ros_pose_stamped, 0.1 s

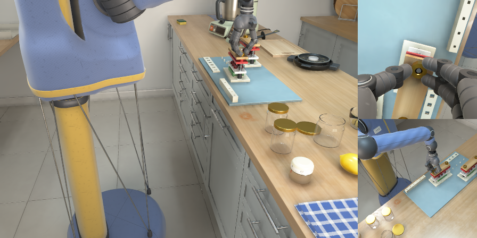R 691 -80 1087, 0 0 -100, -99 16 0, 15, tips 0 -20 176, 15 17 177, -15 18 177. Base. Camera -206 -1273 1518, 37 79 -48, 91 -42 0
pose: {position: {x: 0.6914, y: -0.0799, z: 1.0871}, orientation: {x: -0.647, y: 0.762, z: 0.000, w: 0.002}}
gripper: {position: 0.0146}
thumb: {thumb_x: 0.0000, thumb_y: -0.0199, thumb_z: 0.1756}
index: {index_x: 0.0152, index_y: 0.0167, index_z: 0.1771}
middle: {middle_x: -0.0152, middle_y: 0.0176, middle_z: 0.1769}
base: {forward: 0.0000, left: 0.0000, turn_left: 0.000}

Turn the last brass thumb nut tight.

pose: {position: {x: 0.6906, y: -0.0808, z: 1.0868}, orientation: {x: -0.481, y: 0.877, z: 0.000, w: 0.002}}
gripper: {position: 0.0001}
thumb: {thumb_x: 0.0000, thumb_y: -0.0097, thumb_z: 0.1714}
index: {index_x: 0.0152, index_y: 0.0096, index_z: 0.1747}
middle: {middle_x: -0.0152, middle_y: 0.0114, middle_z: 0.1745}
